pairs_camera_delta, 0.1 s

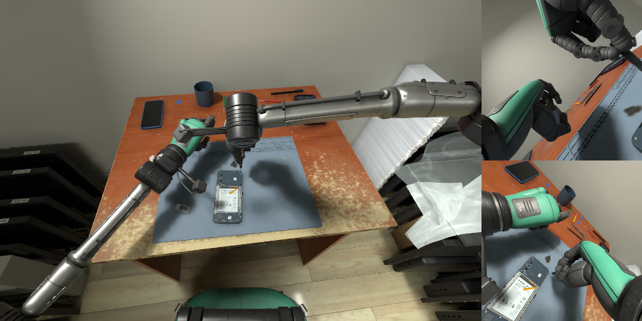R -6 -7 518, 9 66 74, -10 -74 67, 0, tips 13 38 125, 21 48 122, 4 54 123, -9 33 67, -19 34 62. L -93 -85 608, 26 -20 94, -38 88 29, 10, tips 17 -29 107, 18 -65 108, 6 -43 74, -10 -40 66, -21 -40 60. Base. Head 0 44. Camera 1258, 0 -60 -80

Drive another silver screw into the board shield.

R: position x=+1 y=+1 z=-2 rotation rx=+0.5 ry=-15.2 rz=-19.2 grip=+1 thumb thumb_x=-2 thumb_y=+8 thumb_z=-3 index index_x=+0 index_y=-1 index_z=+0 middle middle_x=+1 middle_y=-5 middle_z=-2 ring ring_x=+0 ring_y=+0 ring_z=+0 little little_x=+1 little_y=+0 little_z=+0 | L: position x=+0 y=+0 z=+0 grip=-1 thumb thumb_x=+0 thumb_y=+0 thumb_z=+0 index index_x=+0 index_y=+1 index_z=+0 middle middle_x=+0 middle_y=+0 middle_z=+0 ring ring_x=+0 ring_y=+0 ring_z=-1 little little_x=+0 little_y=+0 little_z=+0 | base forward=+0 left=+0 turn_left=+0.0 | head pan=+0.1 tilt=+0.0
